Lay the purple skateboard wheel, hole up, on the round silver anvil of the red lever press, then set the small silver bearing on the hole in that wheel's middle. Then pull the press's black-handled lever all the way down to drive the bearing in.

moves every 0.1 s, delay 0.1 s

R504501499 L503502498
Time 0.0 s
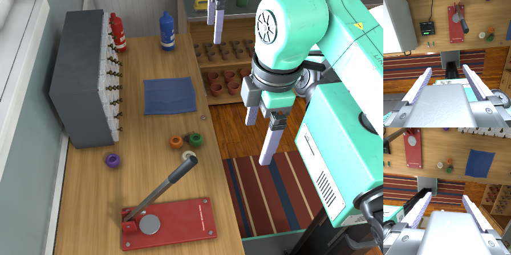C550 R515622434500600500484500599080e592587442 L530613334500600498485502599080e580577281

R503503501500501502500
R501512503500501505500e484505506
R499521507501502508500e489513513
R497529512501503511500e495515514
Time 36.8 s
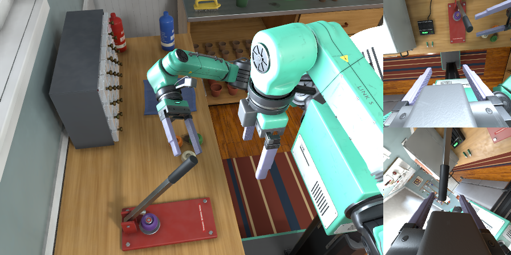C550 R499660360531532411571555545064e549666444 L530624334500600498485502599080e580589281

hold
hold
hold
R504500500
hold
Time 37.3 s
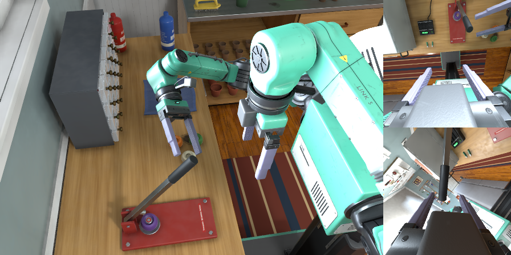C550 R499660360532532411571555545064e549666444 L530624334500600498485502599080e580589281

hold
R502501500
hold
hold
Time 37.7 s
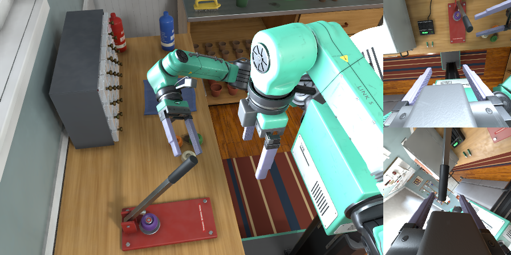C550 R499660360532532411571555545064e549666444 L530624334500600498485502599080e580589281

hold
hold
hold
hold
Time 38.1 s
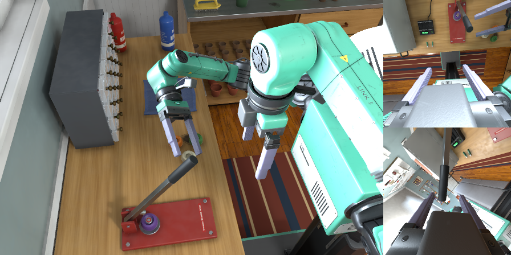C550 R499660360532532411571555545064e549666444 L530624334500600498485502599080e580589281

hold
hold
hold
hold
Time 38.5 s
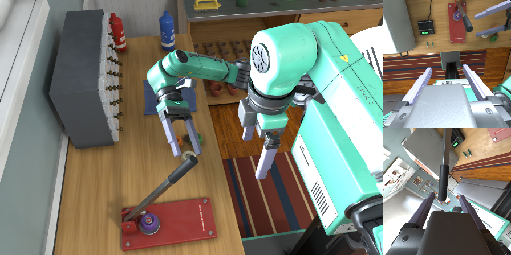C550 R499660360532532411571555545064e549666444 L530624334500600498485502599080e580589281

done
